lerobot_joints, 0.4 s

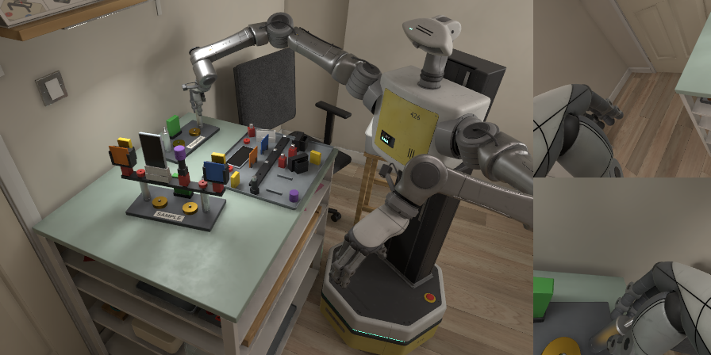R joints 98 90 -120 69 -100 71 -85, 549 -724 99, 1 1 -100, -9 -100 -1, 17, tips 16 33 134, 26 66 135, 6 67 135, -11 45 62. L joints 66 86 -48 126 72 -76 60, 604 339 233, 0 0 -100, -100 0 0, 104, tips 9 10 133, 25 -112 135, 6 -113 135, -11 -113 131. Torso joints 625. Base. Camera 1044 700 872, -40 -68 -61, -86 51 0
{"right_j1.pos": 98.4, "right_j2.pos": 90.2, "right_j3.pos": -120.4, "right_j4.pos": 69.0, "right_j5.pos": -99.8, "right_j6.pos": 71.5, "right_j7.pos": -84.9, "right_grip.pos": 17, "right_thumb_x.pos": 15.7, "right_thumb_y.pos": 32.9, "right_thumb_z.pos": 134.0, "right_index_x.pos": 25.8, "right_index_y.pos": 65.8, "right_index_z.pos": 135.0, "right_middle_x.pos": 6.3, "right_middle_y.pos": 67.3, "right_middle_z.pos": 134.7, "right_ring_x.pos": -10.6, "right_ring_y.pos": 44.8, "right_ring_z.pos": 62.3, "left_j1.pos": 65.7, "left_j2.pos": 85.9, "left_j3.pos": -48.3, "left_j4.pos": 126.4, "left_j5.pos": 72.3, "left_j6.pos": -76.2, "left_j7.pos": 59.8, "left_grip.pos": 100, "left_thumb_x.pos": 8.8, "left_thumb_y.pos": 9.9, "left_thumb_z.pos": 133.1, "left_index_x.pos": 24.9, "left_index_y.pos": -112.4, "left_index_z.pos": 134.9, "left_middle_x.pos": 6.5, "left_middle_y.pos": -112.6, "left_middle_z.pos": 135.3, "left_ring_x.pos": -11.3, "left_ring_y.pos": -113.2, "left_ring_z.pos": 131.3, "t1.pos": 625.1, "forward.pos": 0.0, "left.pos": 0.0, "turn_left.pos": 0.0}

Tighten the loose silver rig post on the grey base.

{"right_j1.pos": 89.1, "right_j2.pos": 74.5, "right_j3.pos": -119.0, "right_j4.pos": 39.2, "right_j5.pos": -82.7, "right_j6.pos": 96.1, "right_j7.pos": -60.9, "right_grip.pos": 5, "right_thumb_x.pos": 15.5, "right_thumb_y.pos": 33.2, "right_thumb_z.pos": 134.1, "right_index_x.pos": 25.7, "right_index_y.pos": 66.7, "right_index_z.pos": 135.0, "right_middle_x.pos": 6.7, "right_middle_y.pos": 68.4, "right_middle_z.pos": 134.7, "right_ring_x.pos": -10.6, "right_ring_y.pos": 45.0, "right_ring_z.pos": 62.6, "left_j1.pos": 65.6, "left_j2.pos": 86.0, "left_j3.pos": -48.2, "left_j4.pos": 126.5, "left_j5.pos": 72.4, "left_j6.pos": -76.2, "left_j7.pos": 59.8, "left_grip.pos": 100, "left_thumb_x.pos": 8.8, "left_thumb_y.pos": 9.9, "left_thumb_z.pos": 133.1, "left_index_x.pos": 24.9, "left_index_y.pos": -112.4, "left_index_z.pos": 134.9, "left_middle_x.pos": 6.5, "left_middle_y.pos": -112.6, "left_middle_z.pos": 135.3, "left_ring_x.pos": -11.3, "left_ring_y.pos": -113.2, "left_ring_z.pos": 131.3, "t1.pos": 625.2, "forward.pos": -0.1, "left.pos": 0.0, "turn_left.pos": 0.0}
